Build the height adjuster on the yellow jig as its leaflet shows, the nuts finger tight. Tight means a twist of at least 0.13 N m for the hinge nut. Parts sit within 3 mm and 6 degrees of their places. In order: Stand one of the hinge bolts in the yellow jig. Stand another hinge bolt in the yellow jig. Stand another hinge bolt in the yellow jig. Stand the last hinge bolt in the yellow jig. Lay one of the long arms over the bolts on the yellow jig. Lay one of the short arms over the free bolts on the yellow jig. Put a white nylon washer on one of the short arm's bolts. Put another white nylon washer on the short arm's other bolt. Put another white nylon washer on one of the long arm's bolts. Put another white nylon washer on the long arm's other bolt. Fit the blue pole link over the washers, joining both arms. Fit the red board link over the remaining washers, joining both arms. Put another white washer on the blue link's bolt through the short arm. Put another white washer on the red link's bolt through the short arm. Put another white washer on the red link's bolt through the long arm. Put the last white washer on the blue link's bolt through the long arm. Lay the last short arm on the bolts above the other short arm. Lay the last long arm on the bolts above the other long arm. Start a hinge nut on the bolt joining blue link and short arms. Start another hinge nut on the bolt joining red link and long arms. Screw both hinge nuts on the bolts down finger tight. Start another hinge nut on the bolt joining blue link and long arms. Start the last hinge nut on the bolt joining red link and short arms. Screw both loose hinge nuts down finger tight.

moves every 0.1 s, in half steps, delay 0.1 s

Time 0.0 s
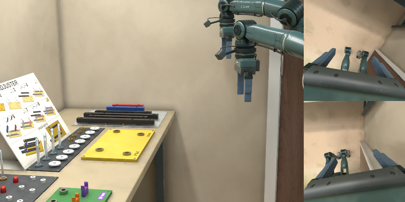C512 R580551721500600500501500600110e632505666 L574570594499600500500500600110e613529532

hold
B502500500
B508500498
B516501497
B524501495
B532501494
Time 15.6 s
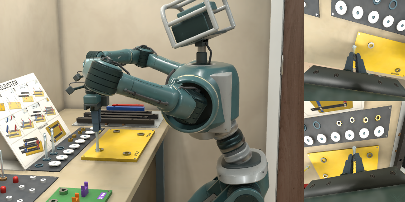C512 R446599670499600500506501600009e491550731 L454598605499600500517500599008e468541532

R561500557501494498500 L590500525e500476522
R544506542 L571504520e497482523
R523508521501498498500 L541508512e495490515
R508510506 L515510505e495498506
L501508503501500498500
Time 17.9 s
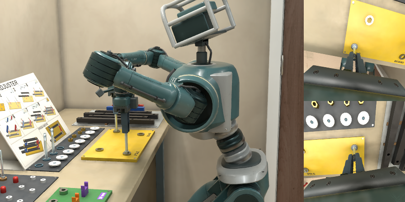C512 R461604684499600500502500600009e503553745 L475603612500600501518499598008e467537538

R500508500 L500508500
hold
hold
R500502500500500500518 L500502500500500500517
hold
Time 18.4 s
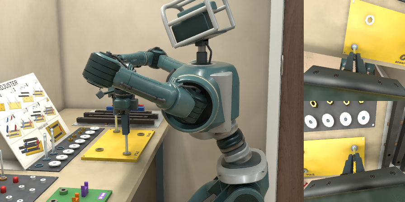C512 R461605684499600500502500600009e503554745 L475604612500600501518499598008e466537538

hold
hold
R500498500 L497496501
R499490502 L488480501
R499478502500500500508 L474466503
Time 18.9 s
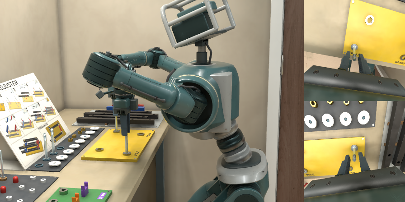C512 R461605684499600500502500600027e503554745 L475603612500600501518500598025e466538538

R499454511500502500500 L446464509e503492504
R497440523500504500500 L419470513e496498512
R494468553498506499500 L405484515e487508516
R489508580498510499500 L398496516e480512526
R487538592501512498500 L393500518e478512531
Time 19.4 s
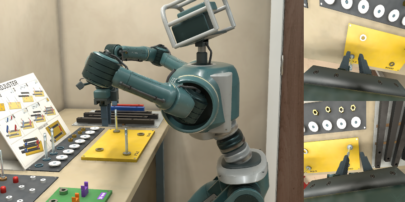C512 R459595692499600499506501600035e507551747 L456596615500600501518499598025e466537540

R488552590503512499500 L393500518e478512536
R489554584500510500500 L394500516
R490554582500510500500 L395500517
R492548570502508501500 L395500517
R494542553502506501500 L396502515
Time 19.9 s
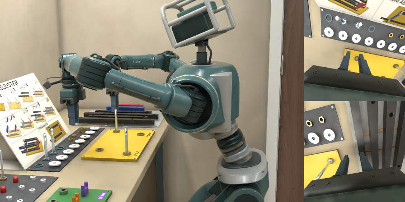C512 R457609716500600499516501599035e519560756 L427595620501600501518499598025e459541551

R495530529500504500500 L411506513
R498516508 L431508512498500504500
R500506500 L461510507
L486512502
Le503496499
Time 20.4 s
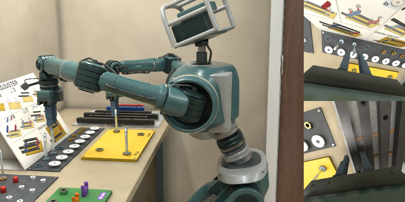C512 R456615722500600499518501598035e522563757 L408597622500600500518500598025e454546564

Re501490498
hold
hold
L502506501
L502514501502498501500
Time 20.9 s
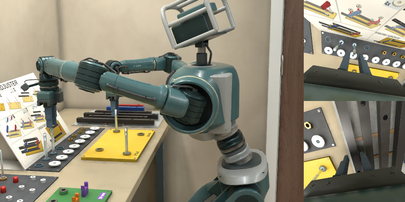C512 R456615721500600500518500598035e522562757 L408598622499600500518500598025e455546564

L500524500
L500530500
L500528500
L500522500
hold
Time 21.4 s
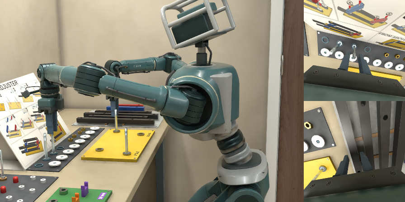C512 R456615721500600500518500598035e522562757 L408604623499600500517500599025e454549563

L500504500
L500500500500500500474
hold
hold
hold
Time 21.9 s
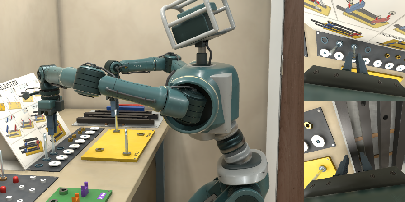C512 R456615721500600500518500598035e522562757 L408605623499600501517500599010e454549562

hold
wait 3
L500492500
L502482501
L515476510500498500500
L534476522500494500500
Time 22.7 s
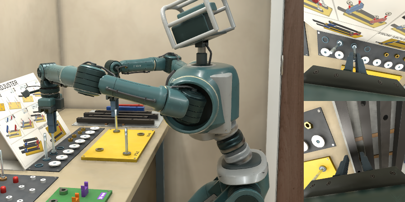C512 R456615721500600500518500598035e522562757 L409603623499600501517500599008e454548563

L558482536500490500500
L577490547501486498500e505476507
L587494555501486498500e506472514
L588496556500486500500
L588496556500484500500
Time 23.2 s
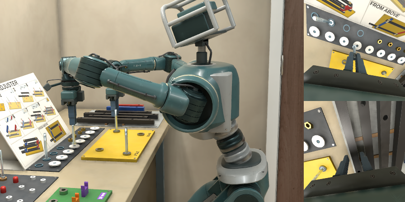C512 R456615721500600500518500598035e522561757 L428599635499600501506499600008e456542564

L588496556501484498500
L588496556501486498500
L588496556500486500500
L588496553500484500500e515472550
L588496556500484500500
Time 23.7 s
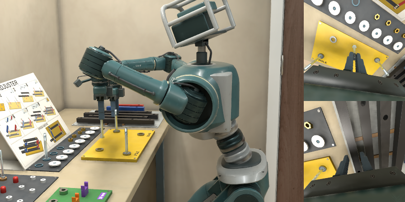C512 R456615721500600500518500598035e522561757 L453599650499600500491499600008e458537574

L587496555500486500500
L587496555501486498500
L587496555501484498500
L583496553500486500500
L573500546502488501500e530482555
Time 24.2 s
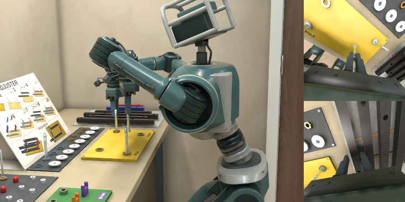C512 R456615721500600500518500598035e522561757 L477598665499600500477500597008e463531591

L555506534502490501500e526488542
L529510517e512498524
L509510504
L500506500
hold
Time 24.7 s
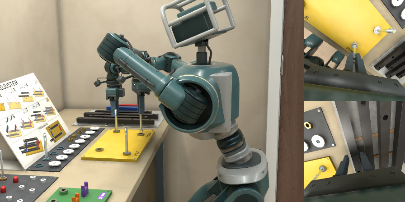C512 R456615721500600500518500598035e522561757 L487600671498600501471499596008e469529600

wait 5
L498502499
L498506499497500501500
L498508499496502503500
L500510500
L500512500
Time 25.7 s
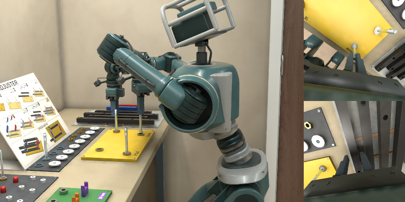C512 R456615721500600500518500598035e522561757 L486601671498600499472500596008e469529601

L498512499499500502500
L498510499
L498508499
L498508499
hold
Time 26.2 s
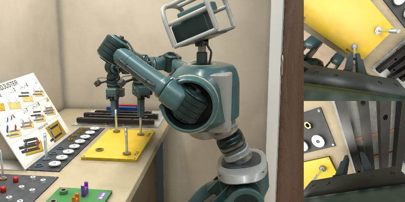C512 R456615721500600500518500598035e522561757 L487604671497600499472500596008e468530602

hold
L498502499500500500517
hold
hold
hold
hold
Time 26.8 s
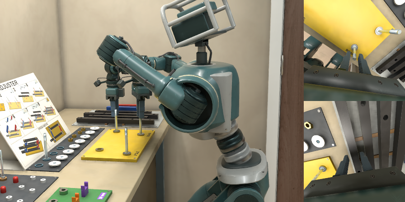C512 R456615721500600500518500598035e522561757 L486604671497600499472500596025e468530602

hold
L500494500
L498484499
L492466494
L480444486500504500500
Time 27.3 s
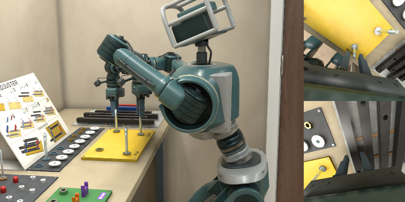C512 R456615721500600500518500598035e522561757 L486601671497600499472500596025e468530601

L462448470498508499500
L437476451498510499500
L421498438500512500500e473508428
L419504435500512500500e475512425
L420502436500512500500e478518428
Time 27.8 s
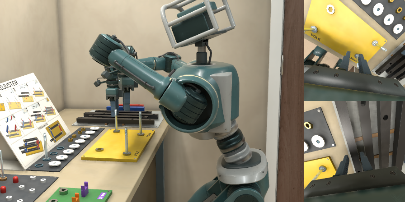C512 R456615721500600500518500598035e522561757 L471593659497600500481500598025e464529588

L419504435498514499500e480520432
L419504435498514499500e484520434
L419502435500512500500e488522438
L419502435500512500500e492522445
L419502435500514500500e495522448
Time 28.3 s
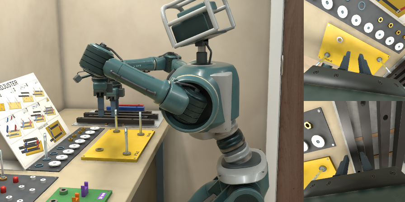C512 R456615721500600500518501598035e522561757 L448594641498600500493500600025e459534569

L420504437500514500500e496522455
L418504436500514500500e497522461
L418502436498512499500e498520468
L420502436500512500500e496522471
L419504435500514500500e496520476
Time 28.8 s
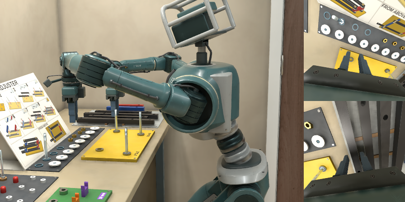C512 R456615721500600500518501598035e522561757 L426595623499600500506500600025e458540556

L420504437500514500500e498514486
L428504444500512500500e497516492
L443508453500508500500
L462512470499506502500
L484512487
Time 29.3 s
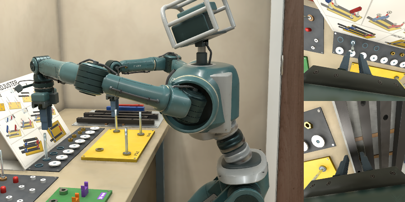C512 R456615721500600500518500598035e522562757 L407596608500600500516500599025e457546552

L496508498
L500504500500500500500
hold
hold
hold
R501506498 L499506502
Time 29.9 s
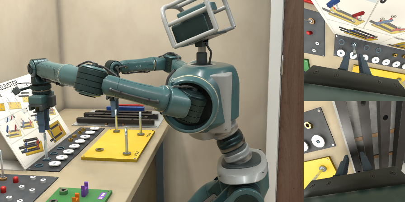C512 R456615721500600500518500598035e522561757 L406598607500600500517500598025e456547552

R501514498 L499514502
R500524500 L500524500
R500530500 L500528500
R500528500 L502526501
R500522500 L502520501
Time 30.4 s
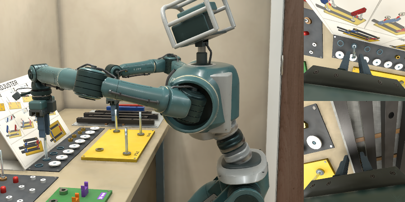C512 R456621721500600500518500598035e522563757 L405603607500600500517500598025e456549552

L500510500
R500504500
R500500500500500500478 L500500500500500500475
hold
hold
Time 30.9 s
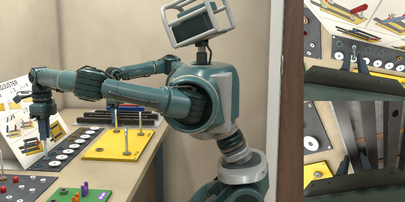C512 R456623721500600500518500598029e522564757 L405605607499600500517500598015e456550552

R500500500
hold
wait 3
L500492500
L502482501
L519476507500504500500
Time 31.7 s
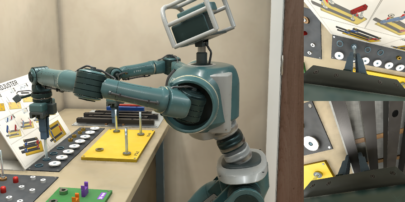C512 R456623721500600500518500598025e522564757 L406604607500600500517500598008e456550552

L539474515500508500500
L565480526500512500500
L588490535500516500500e513478484
L597492538500518500500
L599492539501520498500
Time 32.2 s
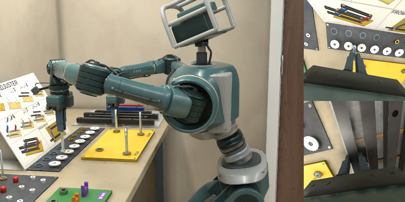C512 R456623721500600500518500598025e522564757 L422599614499600500528500596008e458545549

L599494539501520498500
L597494538498518499500
L582498532498514499500e502482514
L562504524501512498500e500488513
L535510515
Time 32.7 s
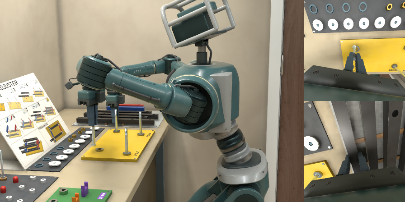C512 R456623721500600500518500598025e522564757 L447598623498600499543501590008e460541549

L511510505
L500506500
hold
hold
L500500500
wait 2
L500504500500502500500
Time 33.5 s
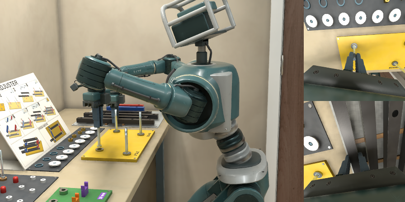C512 R456623721500600500518500598025e522564757 L450600624499600500545500589008e459541550

L500508500
L501510498
L501512498
L500512500
L500510500
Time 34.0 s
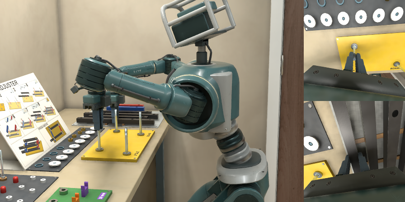C512 R456623721500600500518500598025e522564757 L450603624499600500546500589008e459542550

hold
hold
R500492500 L500502500500500500517
R501480498
R503460486499506502500
R508446470500516500500
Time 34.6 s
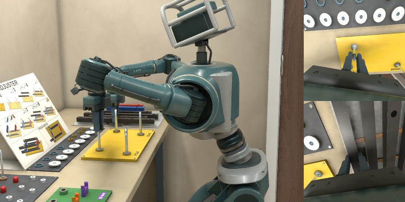C512 R456621721500600500518500598025e522563757 L450604624499600500546500589019e459543550

R512436450502526501500
R515432434500532500500
R519432427500534500500
R521436428500536500500 L500498500
R521444428500536500500 L500490500
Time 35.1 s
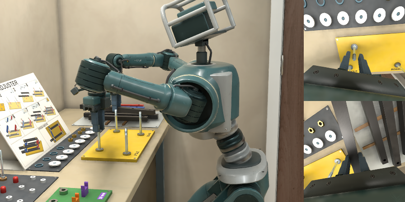C512 R460605707500600500543500590025e517557754 L450604624499600500546500589025e458543550

R519458427500534500500 L498478499
R519476427500536500500 L493452496500498500500
R518490428500536500500e470470471 L483438489500496500526
R519494427498536499500 L459468475500488500500
R519494427498536499500 L433510460500482500500e505510476
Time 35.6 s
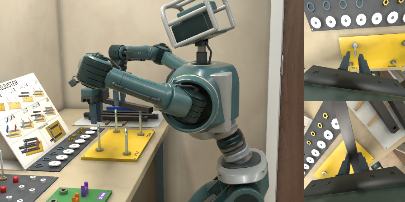C512 R465596686500600500571500570025e508548747 L448594623499600500544500590026e460540549

R518496428499536502500 L425546453500480500500
R520496429500536500500 L430564456500480500500
R519494427500536500500 L432572457500480500500
R518494428500536500500 L433570460500482500500
R518494428499536502500 L443562467499484502500
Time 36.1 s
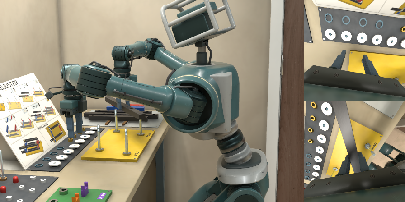C512 R470595666500600500591500541025e498541735 L429606612500600500527500596051e459547543

R520496429498536499500e474468445 L457552474499488502500
R521496428498536499500e477466439 L476536486
R519494427500536500500e478468437 L492520494500498500500
R518494428499534502500e481472435 L500506500
R519496431499534502500e485474436
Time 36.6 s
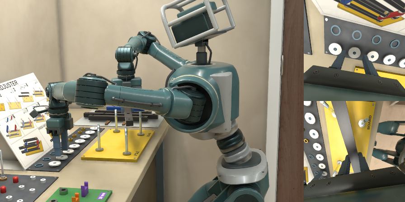C512 R475594646500600500600500506025e491533719 L419618606500600500518500598051e458554543

R516500441500530500500e488480443
R512504454498522499500e493488456 L500500500
R505508476498512499500
R502508492
hold
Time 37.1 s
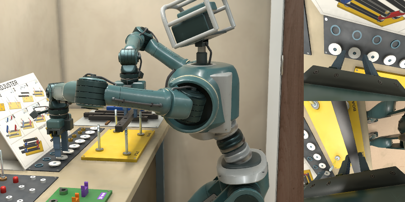C512 R479595632500600500598500482025e488528706 L419618606500600500518500598051e458554543

hold
hold
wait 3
R500500500
R500504500
R500508500499500502500
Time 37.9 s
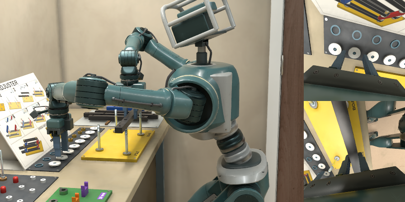C512 R479596632500600499598500482025e487529705 L419618606500600500518500598051e458554543

R501510498
R501510498
R500512500
R502510501
R502506501
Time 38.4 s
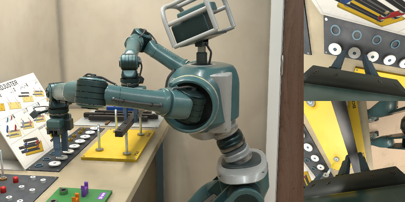C512 R479599632499600499598501482025e487530705 L419618606500600500518500598051e458554543

R500502500
hold
hold
R500516500
R500538500
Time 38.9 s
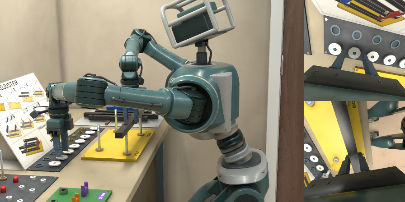C512 R479601631499600499598501482025e486530705 L419618606500600500518500598051e458554543

R500560500
R500570500
R502566501
R502552501
R500532500
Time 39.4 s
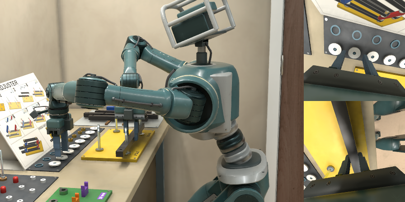C512 R479618632499600499598500482025e482537703 L419618606500600500518500598051e458554543

R500514500
R500504500e501496498
Re501496498
hold
hold
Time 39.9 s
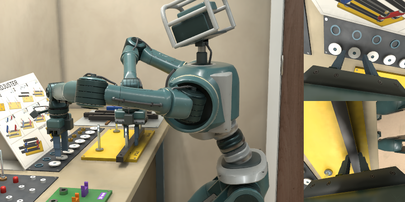C512 R479621632499600499598501482025e481539702 L419618606500600500518500598051e458554543

R500502500498502499510
hold
hold
hold
R500498500
R500490500
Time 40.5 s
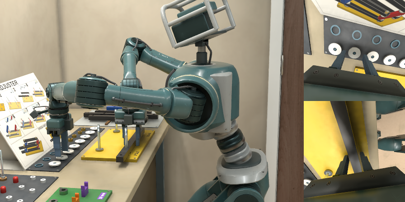C512 R479621632500600498598500481035e480539702 L419618606500600500518500598051e458554543

R500476504500498500500
R498456517500492500500
R496442534502484501500
R493446555502474501500
R491458572500466500500
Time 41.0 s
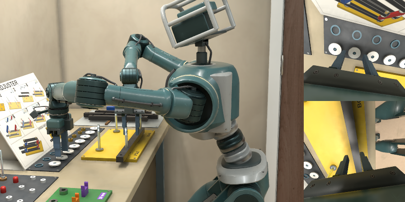C512 R478611637499600499599501490035e484536708 L419618606500600500518500598051e458554543

R489464580500464500500e541502583
R488466581500464500500e546504577
R489466580502464501500
R491466580503464499500
R491472580503464499500
